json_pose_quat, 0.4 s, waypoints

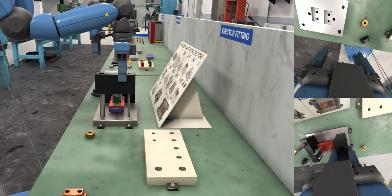R 548 -78 176, 0 0 -100, 0 -100 0, 34. L 395 388 182, 0 0 -100, 0 -100 0, 94. Base. Camera 588 -1006 398, 5 95 -31, 100 -4 2
{"right": {"position": [0.548, -0.078, 0.176], "rotation": [0.001, -1.000, 0.002, -0.001], "gripper": 0.034}, "left": {"position": [0.395, 0.388, 0.182], "rotation": [0.000, -1.000, 0.000, 0.000], "gripper": 0.094}, "base": [0.000, 0.000, 0.000]}

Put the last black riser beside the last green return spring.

{"right": {"position": [0.547, -0.078, 0.125], "rotation": [0.001, -1.000, 0.002, 0.002], "gripper": 0.000}, "left": {"position": [0.394, 0.388, 0.183]}}
